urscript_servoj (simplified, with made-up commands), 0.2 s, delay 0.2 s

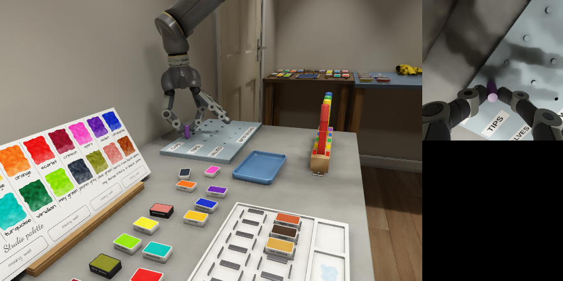R joints -52 74 -32 52 12 75 110, 633 436 57, -1 -5 -100, -29 -96 5, 11, tips 0 -19 176, 30 124 158, 0 16 178, -30 119 162. Torso joints 829. Base. Camera -135 738 302, 84 -42 -34, -46 -89 -4
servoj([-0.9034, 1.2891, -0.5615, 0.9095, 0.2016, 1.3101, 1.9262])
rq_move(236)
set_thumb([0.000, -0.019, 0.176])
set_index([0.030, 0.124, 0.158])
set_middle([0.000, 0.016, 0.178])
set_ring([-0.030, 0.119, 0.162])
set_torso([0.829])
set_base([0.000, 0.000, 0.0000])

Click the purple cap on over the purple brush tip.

servoj([-0.9234, 1.1786, -0.5736, 1.1282, 0.1423, 1.2956, 1.8120])
rq_move(255)
set_thumb([0.000, 0.012, 0.159])
set_index([0.030, 0.111, 0.168])
set_middle([0.000, -0.029, 0.149])
set_ring([-0.030, 0.110, 0.169])
